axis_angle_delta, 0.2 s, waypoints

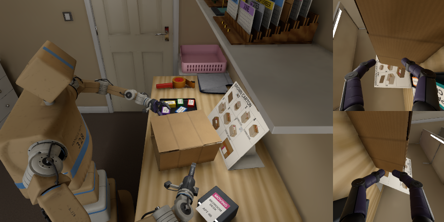R 546 -249 141, 50 83 -25, 19 18 97, 16, tips 0 -16 146, 0 16 147. L 548 175 129, 57 -82 0, 0 1 -100, 60, tips 0 39 146, 0 -38 147. Base. Camera 315 -777 872, 18 78 -60, 97 -24 -2

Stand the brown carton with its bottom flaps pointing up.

right position: 0.1 -1.4 -3.5; rotation: 0.65 -0.72 -0.23 13.1; gripper: 1.5; thumb: 0.0 0.0 0.1; index: 0.0 0.1 0.0
left position: 0.0 -1.8 -0.7; rotation: -0.44 0.66 0.62 0.1; gripper: 6.0; thumb: 0.0 0.0 0.0; index: 0.0 0.0 0.0
base: 0.0 0.0 0.0
